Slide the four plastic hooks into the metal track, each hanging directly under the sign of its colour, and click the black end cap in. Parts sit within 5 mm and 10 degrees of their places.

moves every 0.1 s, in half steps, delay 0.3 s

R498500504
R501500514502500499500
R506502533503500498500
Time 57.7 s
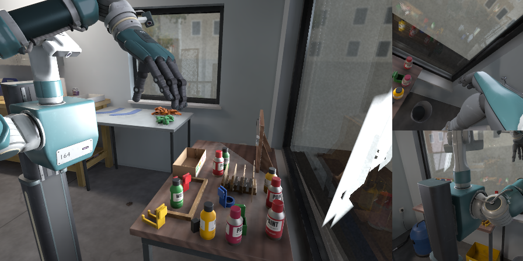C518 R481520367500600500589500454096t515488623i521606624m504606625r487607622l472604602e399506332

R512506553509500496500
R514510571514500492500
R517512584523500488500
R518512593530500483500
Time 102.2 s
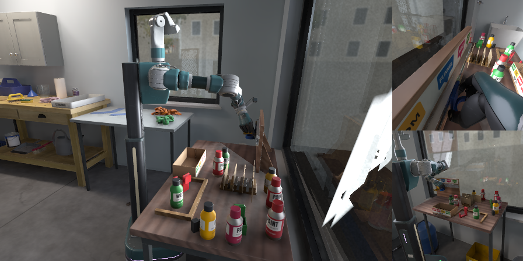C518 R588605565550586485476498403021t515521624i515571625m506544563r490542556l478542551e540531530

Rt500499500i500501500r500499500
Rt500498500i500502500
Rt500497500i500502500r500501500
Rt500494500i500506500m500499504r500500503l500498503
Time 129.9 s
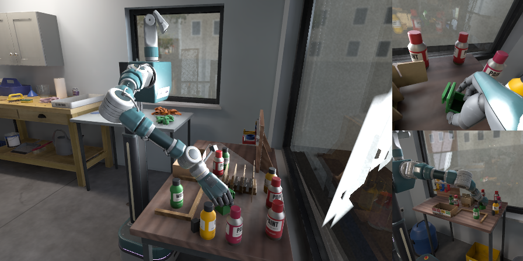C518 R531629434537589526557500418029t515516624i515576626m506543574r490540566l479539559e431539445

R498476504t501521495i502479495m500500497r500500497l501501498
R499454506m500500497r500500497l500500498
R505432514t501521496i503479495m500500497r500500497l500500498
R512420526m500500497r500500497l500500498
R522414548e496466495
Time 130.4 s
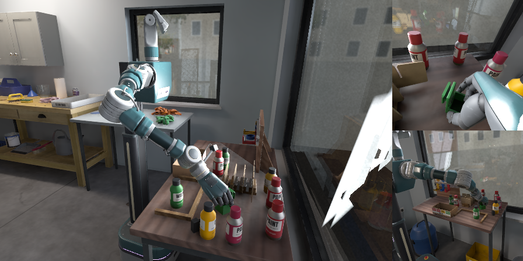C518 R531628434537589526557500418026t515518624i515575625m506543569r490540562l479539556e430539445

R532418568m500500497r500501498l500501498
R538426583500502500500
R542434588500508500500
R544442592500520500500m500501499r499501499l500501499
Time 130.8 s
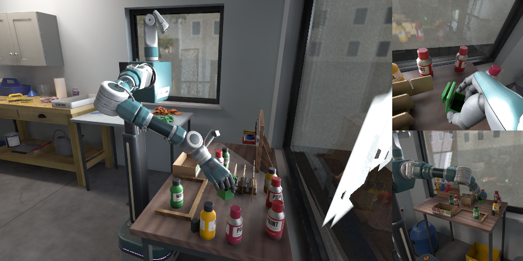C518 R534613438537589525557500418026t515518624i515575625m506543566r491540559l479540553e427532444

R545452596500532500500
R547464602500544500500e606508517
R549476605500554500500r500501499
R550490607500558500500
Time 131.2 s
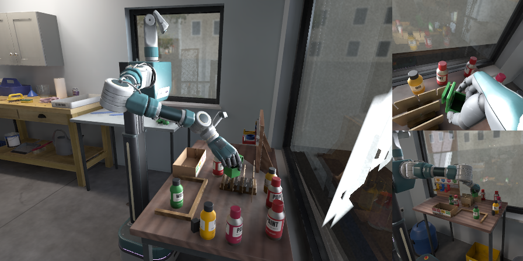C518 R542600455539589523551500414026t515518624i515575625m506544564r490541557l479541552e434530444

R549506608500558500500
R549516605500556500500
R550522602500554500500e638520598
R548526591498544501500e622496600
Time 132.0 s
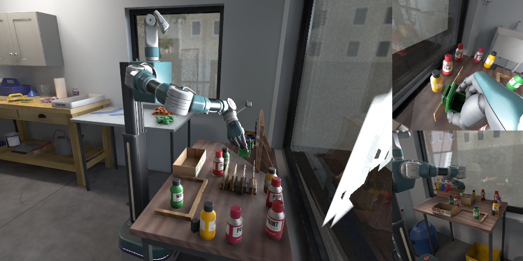C518 R563599496544589491480500402027t515518624i515575625m506544563r490542556l478541551e490537474

hold
R500498503500500500500
R498498501
hold
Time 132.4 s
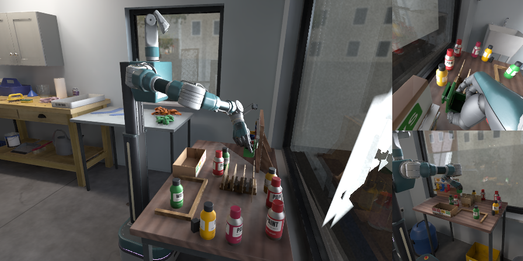C518 R569603502544589488474500403027t515518624i515575625m506544563r490542556l478541551e496536480

R500498503
R502498506498500501500
R503498508
R503498508497500502500
R501498509
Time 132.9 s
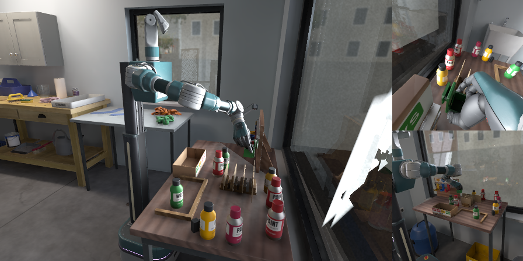C518 R569602502544589488474499403027t515518624i515575625m506544563r490542556l478541551e496536481

R501498512
R502498513
R502500513
R503500515
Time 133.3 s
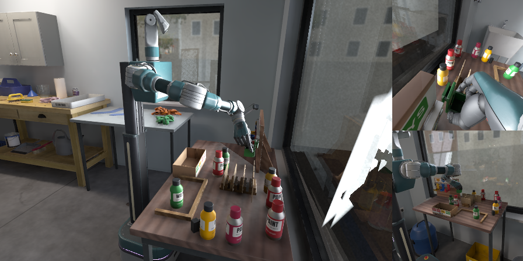C518 R570602503543590487474498403027t515518624i515575625m506544563r490542556l478541551e497536483

R502498516
R502498516t503521496r500501500
R502498516
R502498513
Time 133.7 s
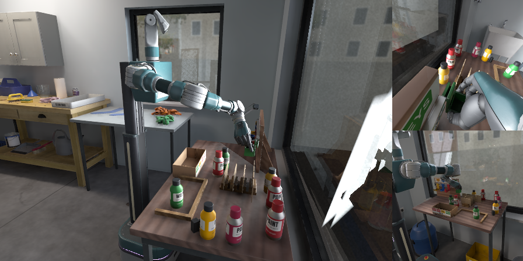C518 R570602506543590487474498403027t515518624i515575625m506544563r490542556l478541551e498537485

hold
hold
hold
R502500513
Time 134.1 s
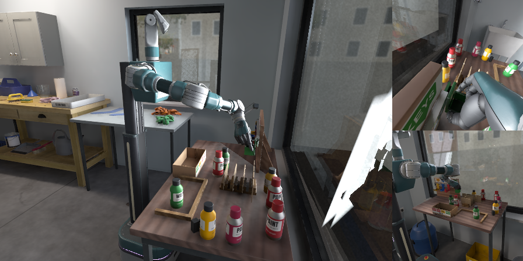C518 R571602508543589487474498403027t516518624i515575625m506544563r490543556l478541551e499537486

R506500525
R508500539
R510498545
R510498547500498500500
R510500545
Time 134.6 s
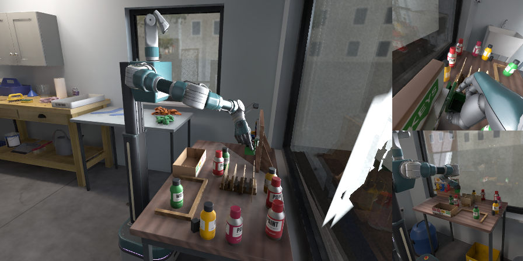C518 R572602510543589487474498403027t516518624i515575625m506544563r490543556l478541551e500537488

R509500536
R506500528
R503498518
hold
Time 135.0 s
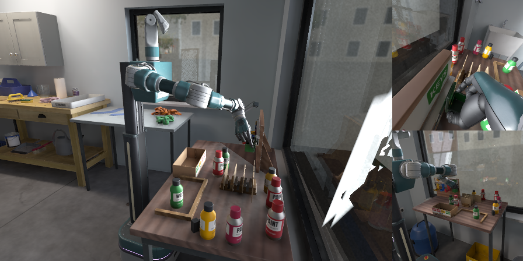C518 R574602520543589487475498403027t516518624i515575625m506544563r490543556l478541551e504538496

hold
Rt501521495
hold
Rt500511498i501489498
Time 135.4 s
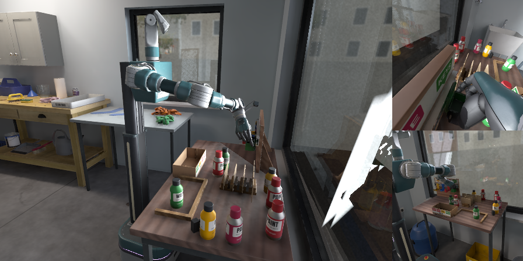C518 R575602522543590487475498403027t516518624i515575625m506544563r490543556l478541551e505538498

Rt501500500i500499500
Rt500499500i500501500
R497498502t500499500i500502500
Rt500499500i500502500
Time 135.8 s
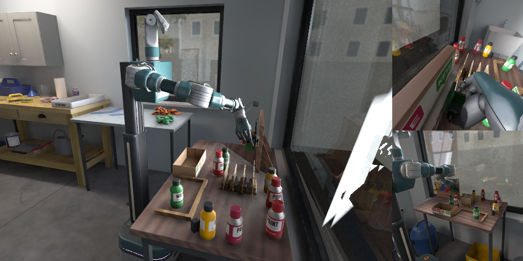C518 R575602522543589487475498403028t515517624i515575625m506544563r490543556l478541551e505538498

Rt500498500i500502500
Rt500495500i500505500m500499504r500499502l500499501
Ri500504500m500500506r500498506l500498505
Rm500500506r500499505
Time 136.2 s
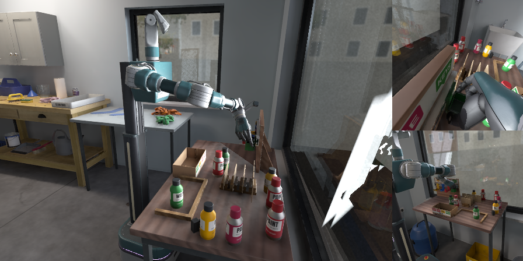C518 R575602522543589487475498403031t515516624i515578625m506544563r490543556l478541551e505538498

Rt500499500m500500506r500499503l500499503
Rm500499505r500500502l501500502
Rr500500502
R489490505m500500502r500500502l501500502
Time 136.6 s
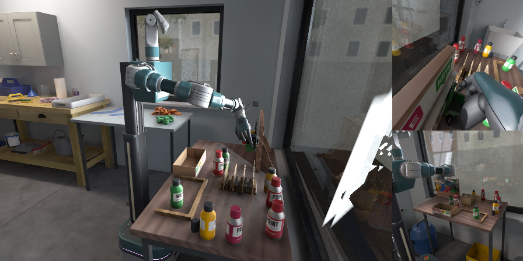C518 R575602522543589487475498403037t515511624i515582625m506544569r490541561l478539556e505538498

R474474509r500500502l500500502
R455458510r500500502e493472473
R439446505499498498500l500500502e491452464
R427452484500496500500r500499501e482434449
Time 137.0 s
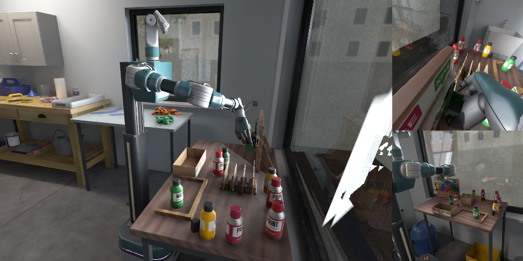C518 R573601523543590487475498403037t515511624i515582625m506543574r490541564l479539558e505538497

R420468451501494502500r500499501e467424427
R424488422501492502500e449438413
R429502406501490502500
R437508400501488502500
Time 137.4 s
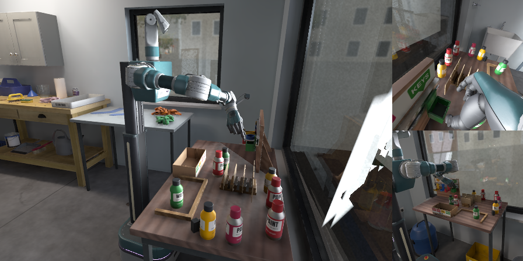C518 R559591519544589488478498402037t515511624i515582625m506543574r490540566l479539560e500525486

R439518399501486504500
R443516401500484503500
R443514401500484503500
R441514402501484502500
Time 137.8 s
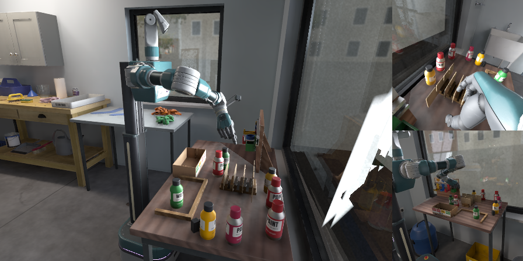C518 R548593502544590492485499401037t515511624i515582625m506543574r490540566l479539560e490520471

R441514402501484502500
R443514401500484503500
R443516401500482503500
R443516401501482504500
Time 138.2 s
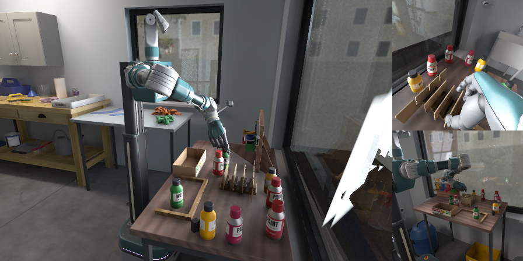C518 R535596478543590499498500400037t515511624i515582625m506543574r490540566l479539560e463518452

R443514401501482502500e361520475
R443514401501482502500e365524487
R442516399500482503500e372524497
R442514399500484503500
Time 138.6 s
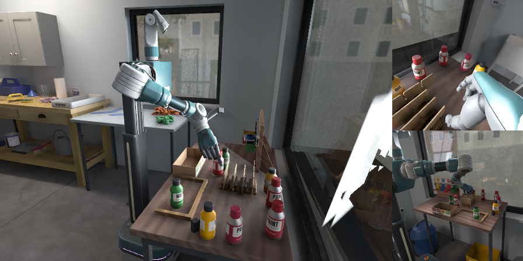C518 R524600458540591505511500401037t515511624i515582625m506543574r490540566l479539560e437519444

R442512399498484501500
R443512401498484501500
R443514401500486503500
R443516401501488502500
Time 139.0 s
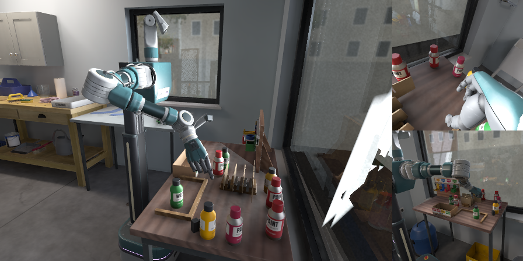C518 R514603439538592509521501402037t515511624i515582625m506543574r490540566l479539560e419523444

R443516401500488500500
R446518405498490501500
R451522412498490501500
R467530435
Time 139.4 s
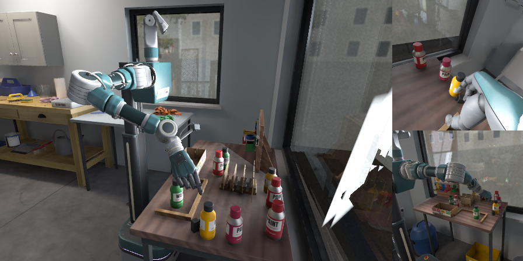C518 R501606416536592514532502405037t515511624i515582625m506543574r490540566l479539560e402525447

R489540464498496501500
R504536492
R504520502
hold
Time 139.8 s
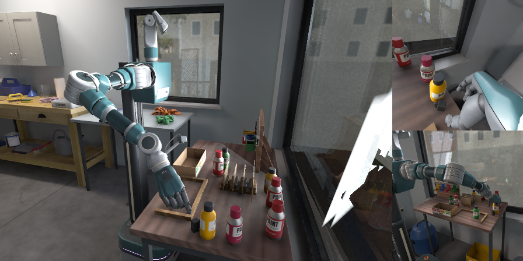C518 R494613402535593515536502407037t515511624i515582625m506543574r490540566l479539560e403525447

hold
hold
R506516505t500503500i500497500
R513534508t500509500i500492500
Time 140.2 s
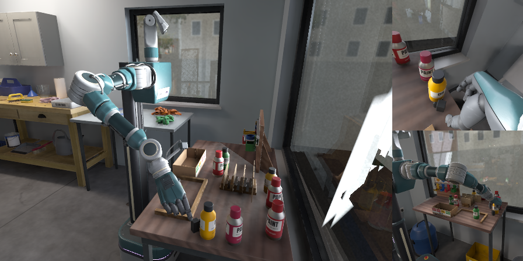C518 R495616401534593515537501407037t515511624i515582625m506543574r490540566l479539560e405525446

R519548509500502500500t500512500i500489500
R519548509t500503500i500497500l500500499
R515546511t500508499i501491499m500500498r500500498l500500498
R513540511t500501500i500497500m500500501r499500500l501500500
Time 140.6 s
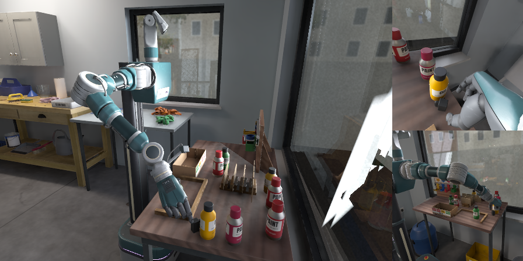C518 R497621402534593515536501407026t515518624i515575625m506543574r490540566l479539560e411526445

R510532507t500503500m500500501r500500501l500500501
R509522506t500504499i500496499m500500501r500500501l500500501
R504512505t500512498i501487497m500500497r500500498l500500498
Rt500501500i500498500m500501500r500501500l501500500
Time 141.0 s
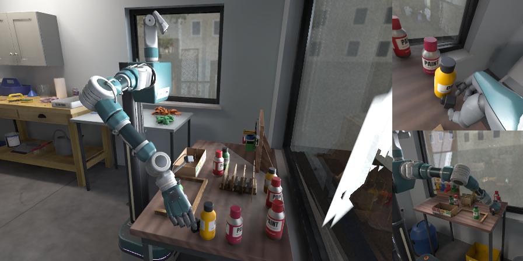C518 R500630404534593515536502407019t515522624i515570625m506543574r490540566l479539560e417530444

Rt499497501i499505501m500500501r500500501
Rt499494502i499508502r500500501l500500501
Rt500497501
R500496503t500505500i500494500
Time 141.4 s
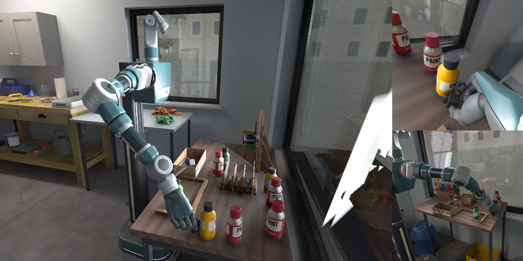C518 R501632404534593515536502407011t515528623i516564624m506544573r490540565l479539559e419531444

Rt501508500i501487500
R500496503t500507500i500490500
Rt500505500i501493500
Rt500507498i501492497
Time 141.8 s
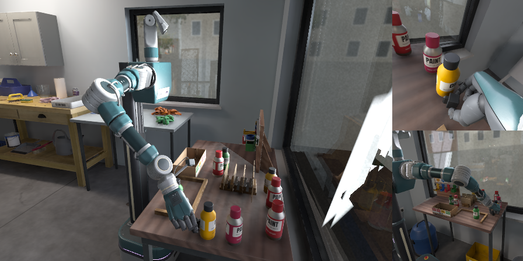C518 R501632404534593515536501407011t515528625i515564626m506543574r490540566l479539560e418531444

Rt502519493i504481492m500500497r500500498l500500498
Rt503529488i505472487r500500497l501500497
Rt503529488m500500497r500500497
R497486502t504531487i505470485m500500497r500500497l501501497
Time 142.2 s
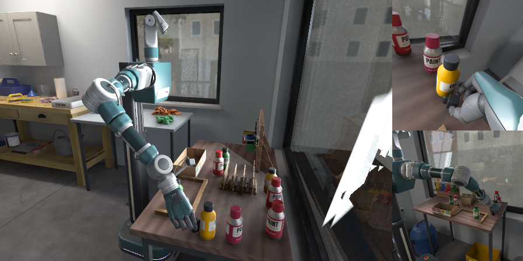C518 R501632404534593515536502407007t515530625i516560626m506543574r490540565l479539559e418531444

R493466500t504532486i506469484m500500497r500500497
R486438498500500500500t504531486i506469484m500500497r500500497l500500498
R482418496500496500500t503530487i506470485m500500497r500500497l500500498
R486404505500492500500t503529488i506471486m500500497l500500498
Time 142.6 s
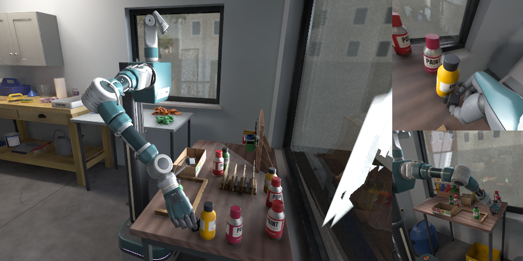C518 R501629404534593515536502407005t515531624i516560625m506544570r490540561l479540555e417530444

R499400523500488500500t503528489i505472487m500500497r500501497l500501498
R524410547500484500500t503527489i505473487m500500497l500501498
R548432569500480500500t503526490i505474488
R564456585500478500500t503525490m500501498r499501499l500501499
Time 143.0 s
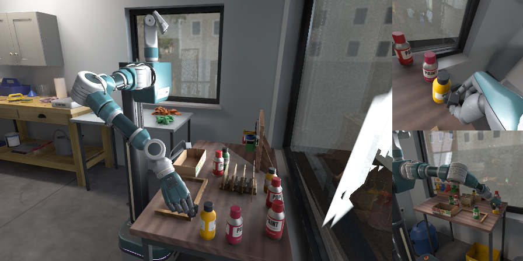C518 R498611404534593516540501408005t515531624i516560625m506544566r490540558l479540553e405525447

R571474592500478500500i504475488l500501499
R572484593500476500500i505475489m500501499r500502499e546492489
R572486593500474500500e551488485
R571486592502474499500t503527489i505474488
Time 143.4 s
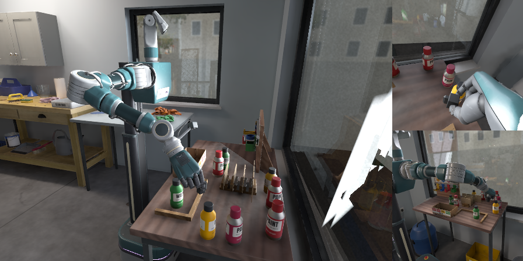C518 R510601420531593520552501415006t515531624i516560625m507545563r490541557l478542551e406524446

R571488592502474499500
R571488592500474500500
R572486593500472500500
R574486595499472498500e573492499
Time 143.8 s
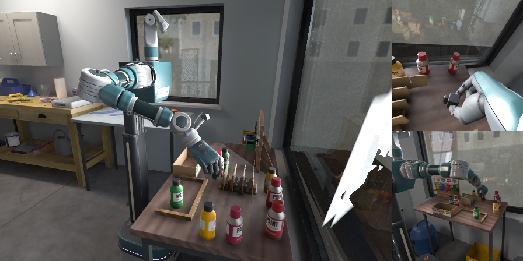C518 R522598436528593525565501424006t515531624i516560625m507545563r490543556l478542551e414522445

R574486592499474498500e578486503
R574486592500474500500
R573486590500476500500
R572486593502476499500
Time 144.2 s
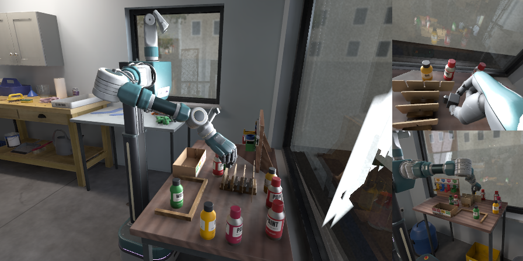C518 R537596455522593530578501438006t515531624i516560625m507545563r490543556l478542551e427521443

R570488593499478498500
R572488593499480498500e586492524
R573488590499482498500e591492530
R572492586500484500500e590494536
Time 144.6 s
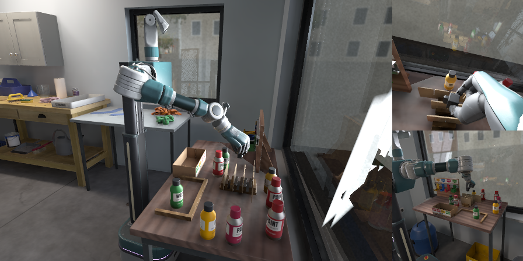C518 R553593476516593534589501454006t515531624i516560625m507545563r490543556l478542551e449519446

R566498578500488500500
R556506561500492500500
R544512540
R528512522500498497500
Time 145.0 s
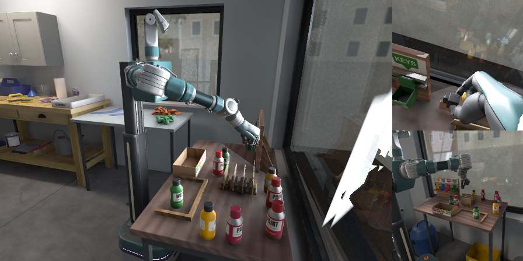C518 R566592491512593535593501464006t515531624i516560625m507545563r490543556l478542551e463518451

R513508511
hold
hold
hold
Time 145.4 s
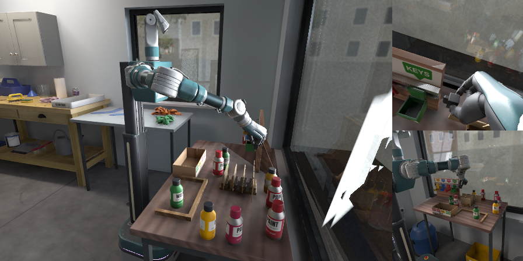C518 R575595498512593536594501467006t515531624i516560625m507545563r490543556l478542551e474520457

hold
hold
R497500502
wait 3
R501498504500504500500
R504498505501506502500
R502500506501508502500
R502500506
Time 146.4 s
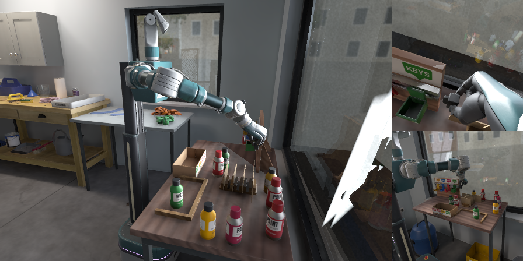C518 R574595498512593536594500466006t515531624i516560625m507545563r490543556l478542551e474520457

R501500509
R502498513
R502498516
R502498516
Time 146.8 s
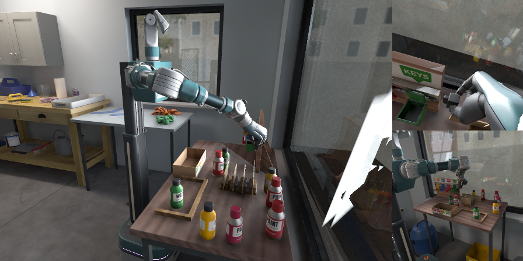C518 R575595499513593536593501462006t515531624i516560625m507545563r490543556l478542551e475521458

R502498516
R501500514
R501500512502502499500
hold
